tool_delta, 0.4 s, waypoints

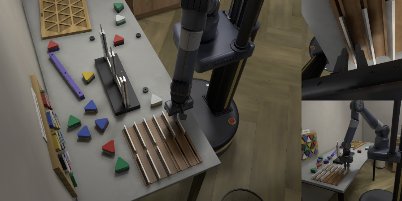R 107 1124 699, 0 100 0, -92 0 -39, 19. Base. Camera 1167, -1 82 57, 100 1 0

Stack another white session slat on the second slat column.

R499500512501500500500 B500500500
